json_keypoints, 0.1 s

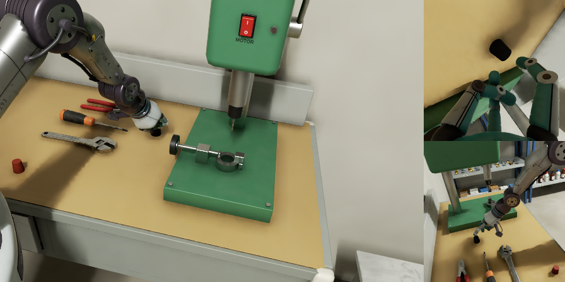R 528 249 43, 57 30 -77, 71 29 64, 37, tips 0 23 85, 37 21 124, 9 -5 107. Camera 174 -441 539, 51 65 -56, 82 -56 11
{"arm": {"points": [459.7, 212.6, 135.3, 507.6, 240.3, 25.0, 548.4, 256.9, 61.9], "thumb": [0.0, 23.4, 85.5], "index": [37.1, 21.4, 123.5], "middle": [8.6, -5.0, 106.6]}}

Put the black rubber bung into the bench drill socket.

{"arm": {"points": [470.3, 224.6, 116.4, 518.0, 252.8, 6.2, 558.4, 269.9, 42.9], "thumb": [0.0, 23.2, 85.1], "index": [37.6, 21.3, 123.8], "middle": [8.1, -4.5, 106.8]}}
